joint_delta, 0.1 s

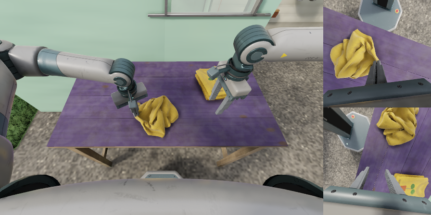R joints 94 51 -96 137 -91 86 -14, 427 -218 189, 0 0 -100, 99 17 0, 59. L joints 81 35 -100 127 75 -82 -58, 449 122 79, 0 0 -100, -47 88 0, 2. Torso joints 740. Base. Head 0 58. Camera 125 -1 651, 53 0 -85, 0 -100 0

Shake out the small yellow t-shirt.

R499500500500499500500500 L513508506508516495535498 B500500500
